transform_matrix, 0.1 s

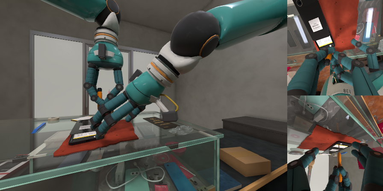R 439 -64 46, 56 46 -69, -64 77 0, 85, tips 0 -51 145, 12 51 147, -12 51 147. L 468 -37 99, 0 2 -100, -26 -97 -2, 0, tips 0 3 144, 12 -8 147, -12 -5 145. Base. Head -22 0. Camera 191 -34 114, 92 -38 0, -38 -92 0
right matrix: -0.534 -0.638 0.555 0.439 -0.442 0.770 0.460 -0.064 -0.721 0.000 -0.693 0.046; gripper: 0.085; thumb: 0.000 -0.051 0.145; index: 0.012 0.051 0.147; middle: -0.012 0.051 0.147
left matrix: 0.966 -0.257 0.000 0.468 -0.257 -0.966 0.021 -0.037 -0.006 -0.021 -1.000 0.099; gripper: 0.000; thumb: 0.000 0.003 0.144; index: 0.012 -0.008 0.147; middle: -0.012 -0.005 0.145
base: 0.000 0.000 0.000
head: -0.391 0.001

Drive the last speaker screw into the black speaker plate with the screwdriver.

right matrix: -0.534 -0.638 0.556 0.439 -0.441 0.770 0.460 -0.064 -0.721 0.000 -0.693 0.047; thumb: 0.000 -0.052 0.146
left matrix: 0.756 -0.655 0.009 0.463 -0.655 -0.755 0.019 -0.036 -0.006 -0.021 -1.000 0.098; thumb: 0.000 0.002 0.144; index: 0.012 -0.004 0.145; middle: -0.012 -0.006 0.145
